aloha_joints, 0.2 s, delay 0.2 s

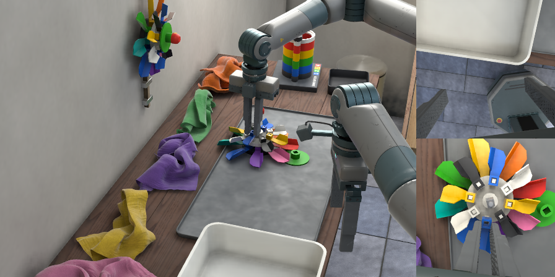R joints 102 51 -110 92 -83 79 154, 643 -372 85, 0 0 -100, -91 42 0, 15. L joints 100 49 -80 122 -75 101 -105, 492 232 227, 0 0 -100, 0 -100 0, 128. Torso joints 621. Camera 720 1312 1048, 2 -86 -51, -100 -3 0
[1.743, 0.852, -1.399, 2.122, -1.315, 1.765, -1.836, 1.00, 1.777, 0.889, -1.920, 1.599, -1.450, 1.380, 2.679, 0.12, 0.621]

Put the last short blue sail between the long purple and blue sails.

[1.743, 0.852, -1.399, 2.123, -1.315, 1.765, -1.836, 1.00, 1.770, 0.891, -1.922, 1.599, -1.453, 1.374, 2.694, 0.00, 0.622]
